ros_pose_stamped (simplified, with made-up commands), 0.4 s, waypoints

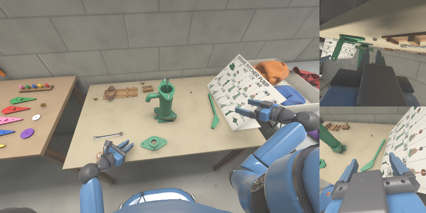R 477 -490 200, 79 37 -50, 43 -90 0, 94. L 403 122 51, 67 -57 -47, 65 76 0, 21. Base. Camera 105 -9 716, 63 -7 -78, -11 -99 0
right_pose: {position: {x: 0.4770, y: -0.4905, z: 0.1997}, orientation: {x: -0.843, y: -0.192, z: -0.490, w: 0.109}}
right_gripper: {position: 0.0940}
left_pose: {position: {x: 0.4035, y: 0.1221, z: 0.0510}, orientation: {x: 0.296, y: 0.804, z: -0.178, w: 0.484}}
left_gripper: {position: 0.0213}
base: {forward: 0.0000, left: 0.0000, turn_left: 0.000}

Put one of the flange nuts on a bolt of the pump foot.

right_pose: {position: {x: 0.4774, y: -0.4906, z: 0.1995}, orientation: {x: -0.843, y: -0.192, z: -0.490, w: 0.109}}
left_pose: {position: {x: 0.4151, y: 0.1114, z: 0.0187}, orientation: {x: 0.276, y: 0.812, z: -0.164, w: 0.488}}
base: {forward: 0.0001, left: 0.0001, turn_left: 0.000}
